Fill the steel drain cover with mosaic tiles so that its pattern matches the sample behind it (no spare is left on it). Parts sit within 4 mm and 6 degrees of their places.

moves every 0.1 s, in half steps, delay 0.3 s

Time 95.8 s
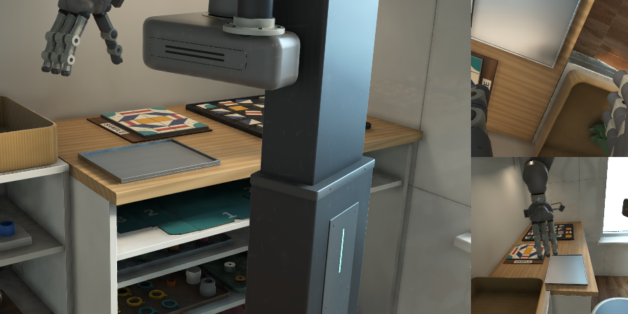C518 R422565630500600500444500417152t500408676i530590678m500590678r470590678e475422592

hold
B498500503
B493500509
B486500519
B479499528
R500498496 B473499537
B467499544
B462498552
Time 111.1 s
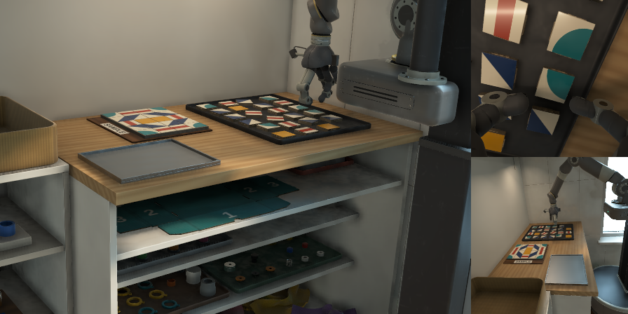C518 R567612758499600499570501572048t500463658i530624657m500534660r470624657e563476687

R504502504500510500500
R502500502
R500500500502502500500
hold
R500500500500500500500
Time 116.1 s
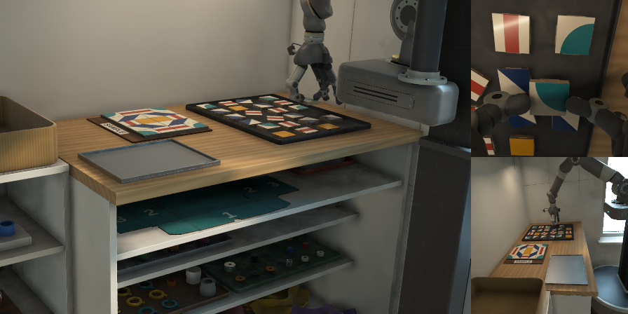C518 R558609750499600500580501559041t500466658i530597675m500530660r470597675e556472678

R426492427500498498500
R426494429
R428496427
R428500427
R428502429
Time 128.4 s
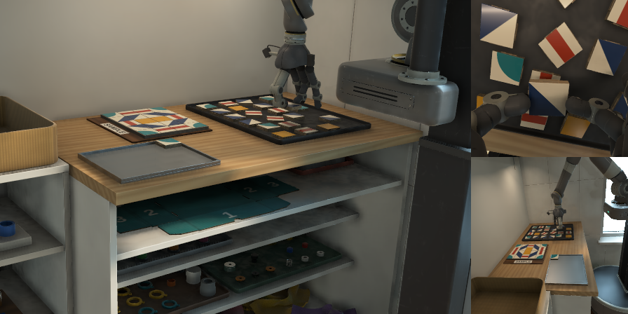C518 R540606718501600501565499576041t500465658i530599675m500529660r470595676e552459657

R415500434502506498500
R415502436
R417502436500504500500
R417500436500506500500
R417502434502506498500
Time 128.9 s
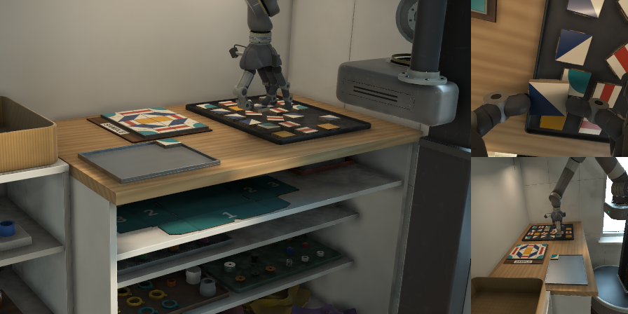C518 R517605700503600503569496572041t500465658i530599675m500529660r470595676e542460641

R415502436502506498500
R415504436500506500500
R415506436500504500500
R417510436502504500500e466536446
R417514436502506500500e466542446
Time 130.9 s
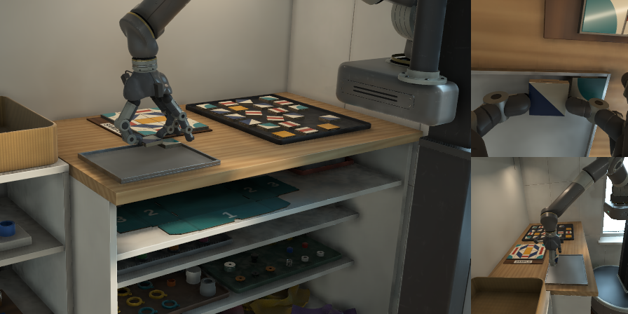C518 R455617652507600505578491561041t500465658i530599675m500529660r470595676e518490606

R504502502
R504506502
R502510500
R500510500
R500508502
R502504504
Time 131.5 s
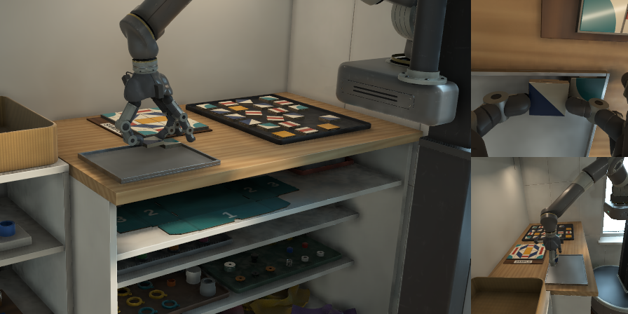C518 R455618653508600505579491561041t500465658i530599675m500529660r470595676e517491606

R501502506
hold
hold
hold
Rt500503499m500495499
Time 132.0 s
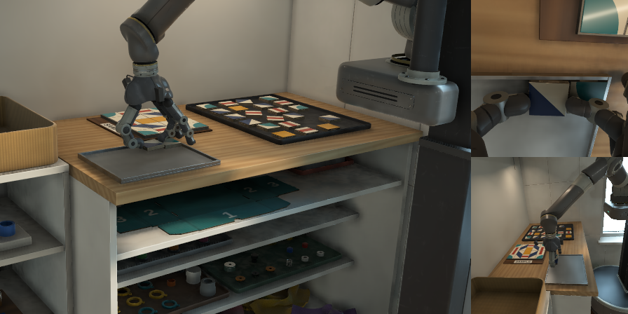C518 R455620653508600505579491561041t500465658i530599675m500529660r470595676e517492607

Rt500501500m500499500
Rt500499502m500502500
hold
Rt500498502i500503498m500504500r500504498
Rt500499499i500514491m500504500r500516491
Ri500515490r500519489
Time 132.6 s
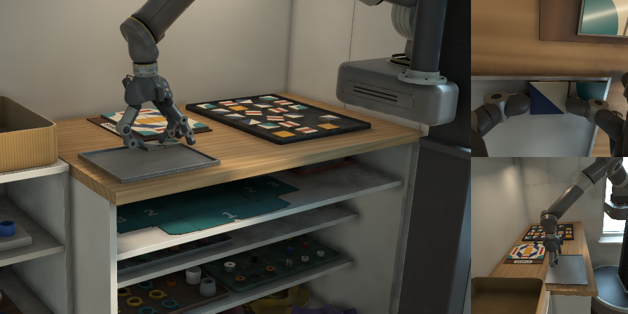C518 R455620654508600505579491561042t500465659i530599675m500530660r470595676e517492607

Ri500516489m500502500r500518488
R500498500i500513490r500514489
R500494500i500510492r500510492
R500490500r500507495
R500488500r500504497
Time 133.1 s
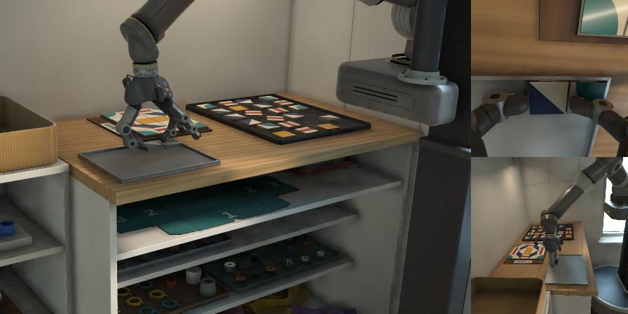C518 R455620654508600505579491561048t500463658i530618662m500534660r470617663e517492607

R505482505
R513476512500502500500i500501499
R525472525500506500500
R539472541500510502500
R557474559498514502500
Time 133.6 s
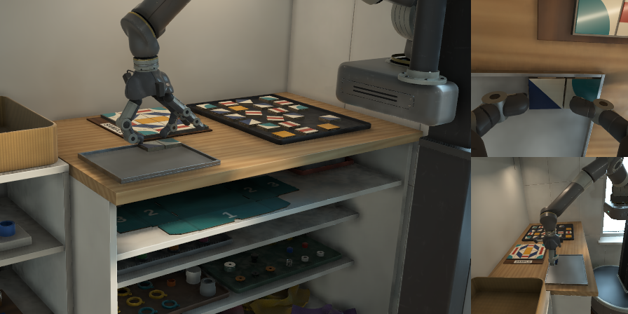C518 R457615655508600505579491560048t500463658i530624657m500535660r470625657e518489607

R575474577498516502500
R584478587498518502500
R586484587498520502500
R588488587500520502500
R588492587500520502500
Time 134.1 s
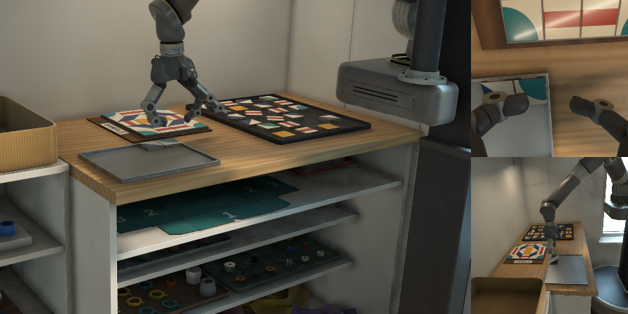C518 R471609670506600503586493551048t500463658i530624657m500535660r470625657e523480613

R588496589498520502500
R586500589498518502500
R586504587500518502500
R586508587500520502500
R586510587500520502500
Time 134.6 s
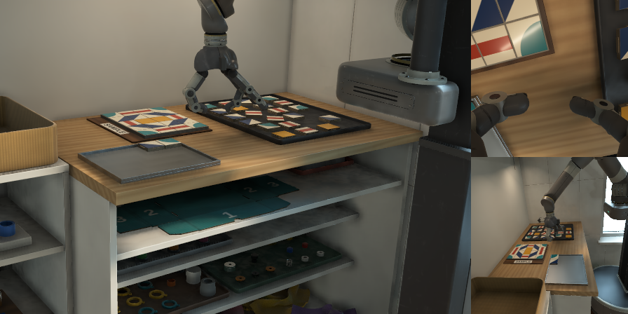C518 R498607696504600500595496532048t500463658i530624657m500535660r470625657e530471632

R588514587500520502500
R585516585502518504500
R577518578502516504500
R565518564500516502500
R550516550500512500500
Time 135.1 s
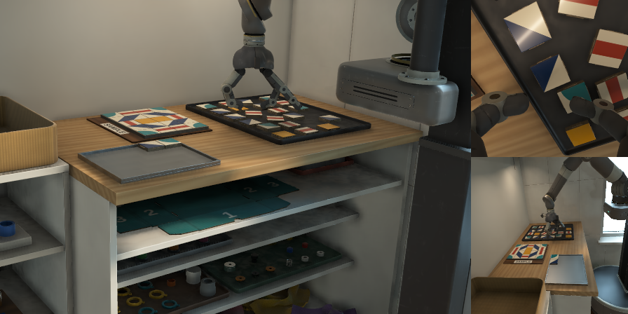C518 R522610720501600500599499514048t500463658i530624657m500535660r470625657e535472651

R536514536502508500500
R523514523502506500500
R512510514
R504506504
R502504500
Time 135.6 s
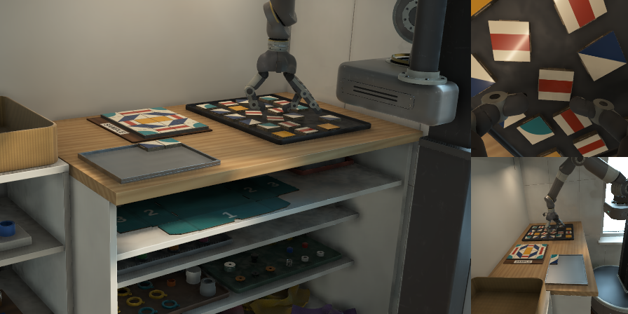C518 R535614732499600500600501504048t500463658i530624657m500535660r470625657e538475662

hold
hold
hold
R500508500
R500516500
R500520500500500502500
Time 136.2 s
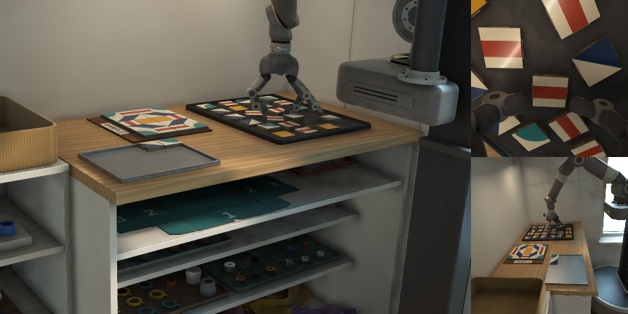C518 R536616733499600500600501503048t500463658i530624657m500535660r470625657e539476664

R500520500
R500516500
R500510500
R500504500
hold
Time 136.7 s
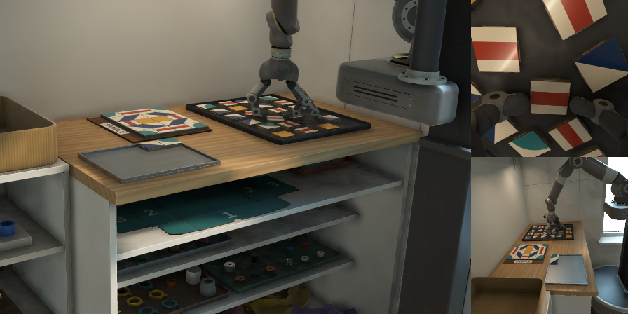C518 R536620733499600500600501503048t500463658i530624657m500535660r470625657e538479666

hold
Rt500504500m500495500
hold
Rm500495500
Rt500499500m500498499
Rt500501499i500496504m500494497r500497503
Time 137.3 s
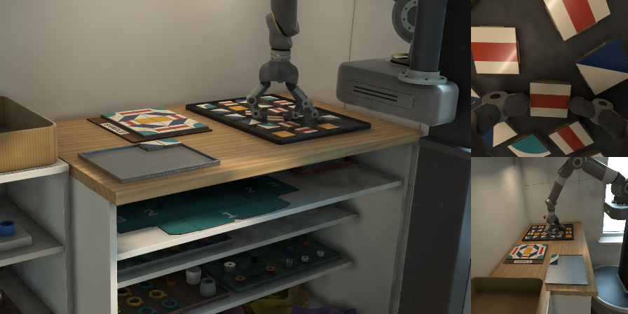C518 R536621733498600500600502503043t500466658i530624657m500532661r470625657e538479666

Rt500504498i500493506m500490496r500493506
Ri500493506m500492497r500493506
Rt500502499i500492506m500497499r500492506
Ri500492506r500494505
Rm500498499r500495504
Rt500504498m500495499
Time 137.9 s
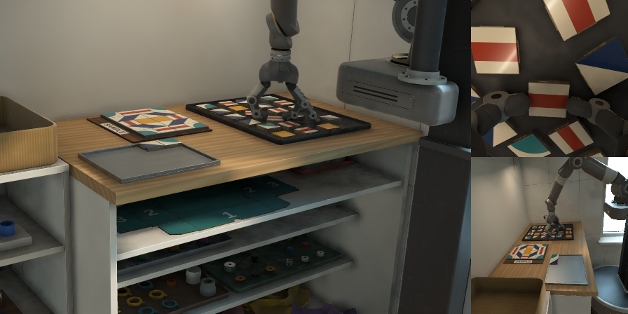C518 R536621733499600500600501503041t500465658i530618663m500530659r470618663e538479666

Rr500500499
R498500500i500497502r500501499
Rt500505499i500497502m500493499r500499501
R500498500i500496503m500492498r500494504
R500498500t500506498i500494504r500495504
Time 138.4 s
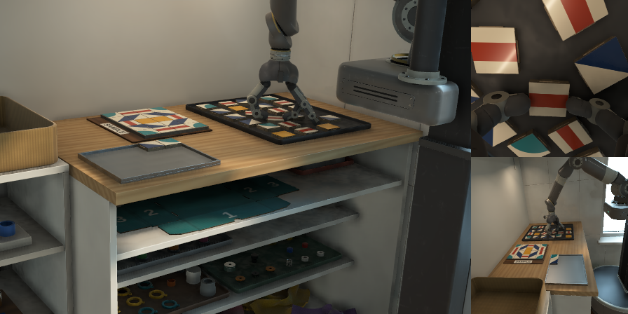C518 R536621733499600500600501503041t500465658i530614666m500530660r470616664e538479666

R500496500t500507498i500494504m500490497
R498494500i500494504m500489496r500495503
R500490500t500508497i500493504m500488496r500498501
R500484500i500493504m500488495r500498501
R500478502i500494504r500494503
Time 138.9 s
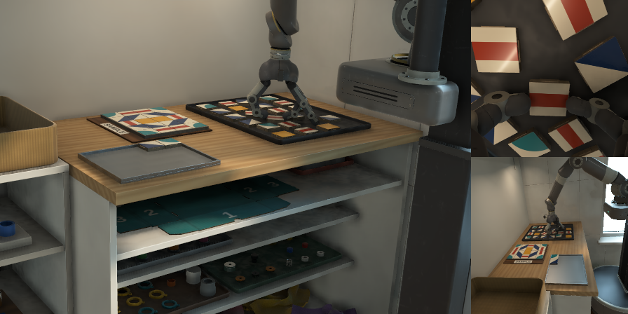C518 R536620733499600500600501503041t500466658i530610668m500530661r470612667e538479666

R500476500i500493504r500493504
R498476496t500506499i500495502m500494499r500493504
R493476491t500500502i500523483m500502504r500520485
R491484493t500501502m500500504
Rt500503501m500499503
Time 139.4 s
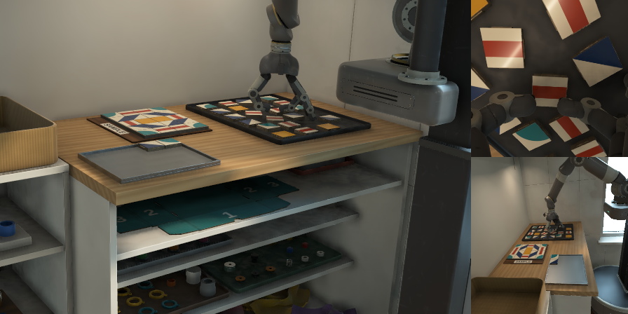C518 R536614733498600500600502503021t500473656i530599675m500518656r470603672e539475663

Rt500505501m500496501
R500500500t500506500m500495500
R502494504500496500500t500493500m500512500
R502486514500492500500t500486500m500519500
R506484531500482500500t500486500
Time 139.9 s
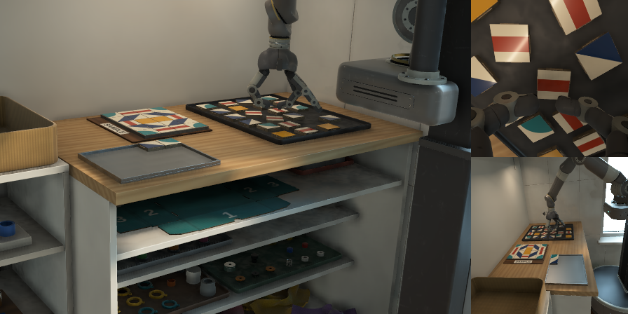C518 R534612732499600500600501503015t500478658i530624657m500516660r470624657e539474662

R508488551500470500500
R512496570500460500500
R514506582500452500500
R515512578500452500500
R511516564500460500500
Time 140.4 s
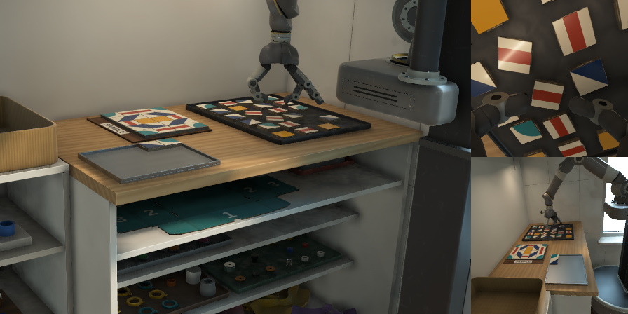C518 R536609743499600500597501526047t500464658i530624657m500534660r470624657e543475669

R507518545500472500500
R505518529502484500500
R502516516502492500500
R501510508
R500506502
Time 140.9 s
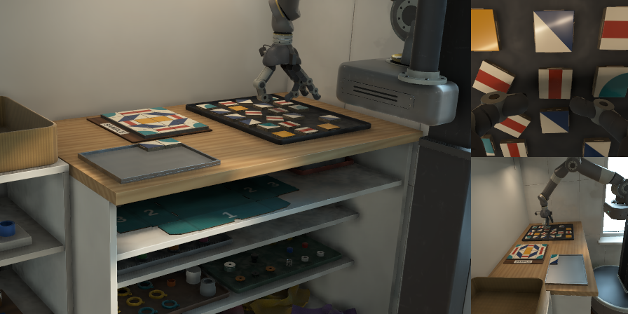C518 R539614759500600499583501556048t500463658i530624657m500535660r470625657e548484682

hold
hold
R500500500500498500500
hold
hold
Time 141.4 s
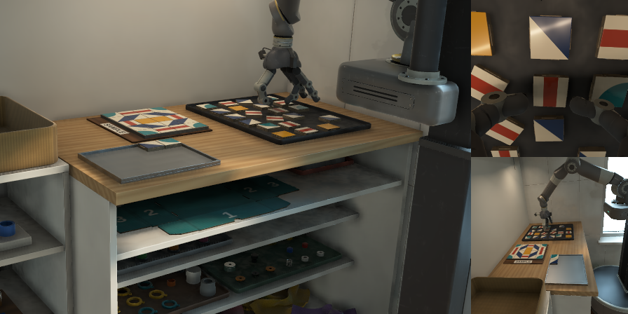C518 R539615760500600499582501557048t500463658i530624657m500535660r470625657e548485683

R500508500
R500518500500500502500
R502522498
R502520500
R502514500
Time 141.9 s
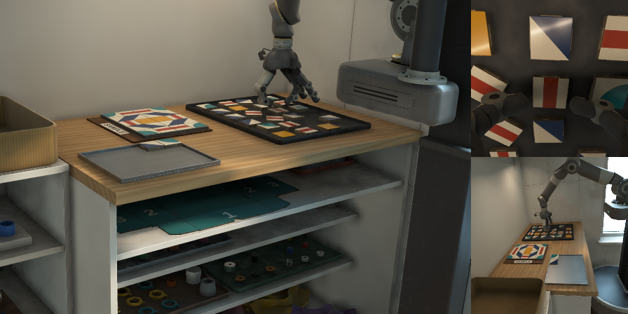C518 R539617760499600499582501558048t500463658i530624657m500535660r470625657e548486684

R500510500
hold
hold
hold
Rt500505500m500495500
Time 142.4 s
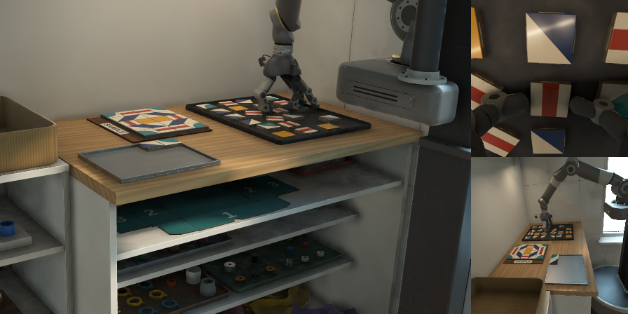C518 R539621760499600499582501558048t500463658i530624657m500535660r470625657e548488685

hold
Rm500495500
Rm500499500
Rt500504499i500498502m500495498r500498502
Ri500494505r500495504
Rt500505499i500493506m500494498r500494505
Ri500492506r500493505
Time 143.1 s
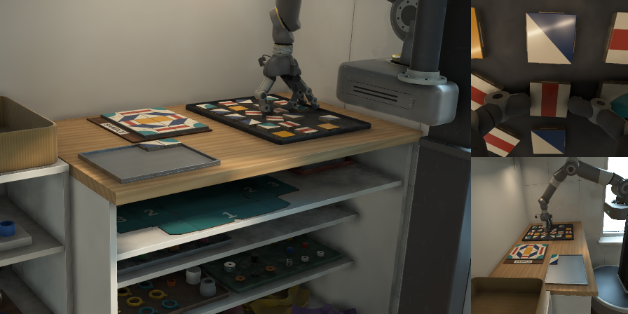C518 R539621760499600499582502558042t500466658i530624657m500532661r470624657e548488685

Rr500495504
Rt500504498i500492506r500495504
Ri500494504m500493498r500496503
Rt500505498i500494504r500494504
Rt500506497i500493505m500491497r500493505
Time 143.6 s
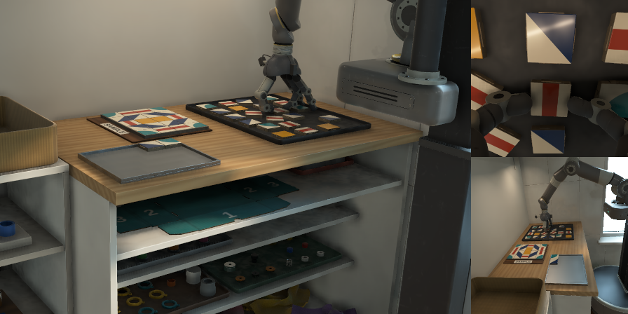C518 R539620760499600499582501558041t500467659i530616664m500532660r470616664e548488685

R500500500
Rt500507497i500492505m500490496r500492505
R498498498i500492505m500489496r500492505
R498496498t500508497i500492505m500488496r500492505
R498496498i500492505r500492505
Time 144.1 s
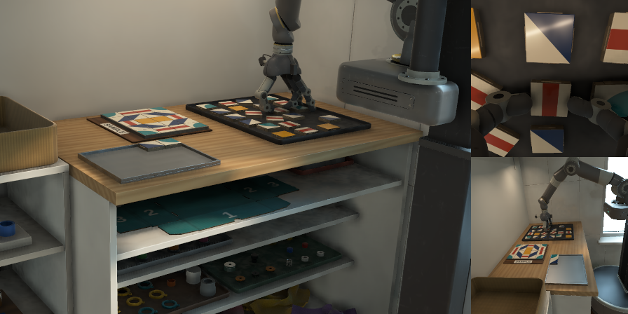C518 R540620760500600500582501558041t500467658i530611667m500532660r470611667e548488685

R498492500i500492505r500492505
R500484500i500492505r500492505
R500480500i500493504r500493504
R502476502
R498474498
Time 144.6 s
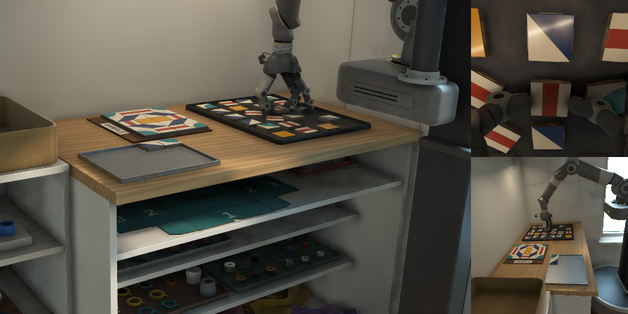C518 R539618760499600499582501558041t500467659i530601674m500532660r470601674e548487684

R493474489
R483474474
R475474459
R465476441
R455478424500498498500
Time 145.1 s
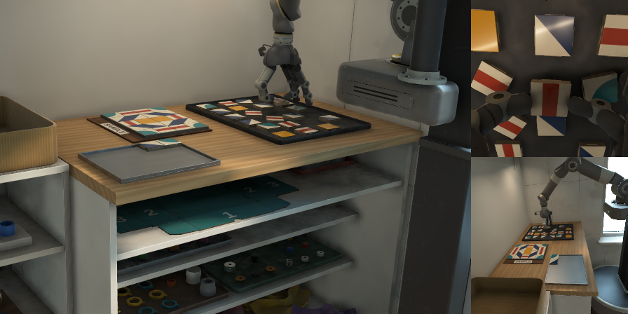C518 R538611757499600499582502558041t500467659i530597676m500532660r470597676e548481680

R448482415
R446486411
R448490413500500498500
R448494413
R446496411500498498500
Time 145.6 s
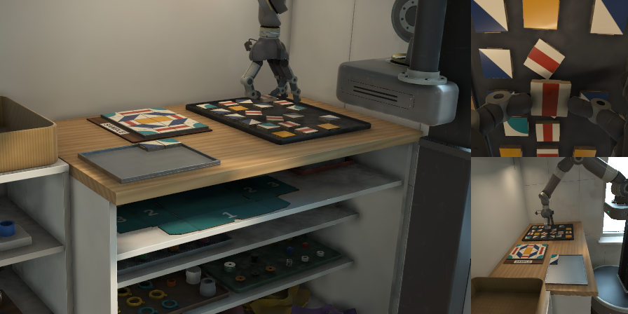C518 R525606736499600500581501558041t500467659i530597676m500532660r470597676e543472664

R448500411
R448502413
R448502413
R446500413500498500500
R448500411
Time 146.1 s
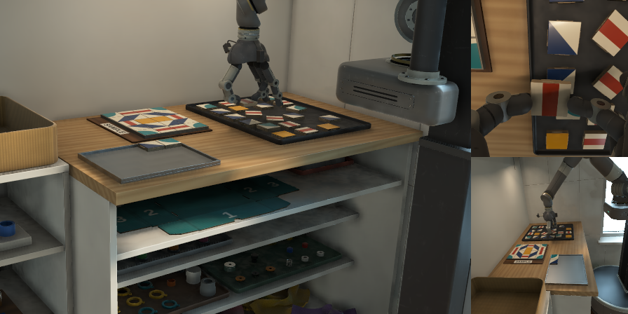C518 R510605712501600501581499559041t500467659i530597676m500532660r470597676e538467647

R448502413
R448504413500498498500
R448508413
R446512413
R446514413
